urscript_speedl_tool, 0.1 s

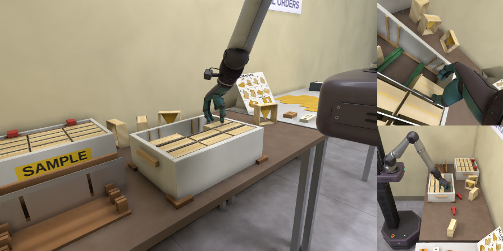R 92 229 779, 11 99 -6, -59 11 80, 46, tips 15 16 125, 24 77 126, 6 76 126, -10 42 58, -22 40 53. Base. Camera 1145, -1 31 95, 100 5 0

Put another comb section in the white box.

speedl(in_tool([-0.219, 0.038, -0.037, -0.09, 0.06, 0.19]), a=5)
rq_move(131)
set_thumb([0.000, 0.000, 0.000])
set_index([-0.010, -0.006, 0.000])
set_middle([0.000, 0.000, 0.000])
set_ring([0.000, -0.018, 0.016])
set_little([0.005, -0.012, 0.011])
set_base([0.000, 0.000, 0.00])
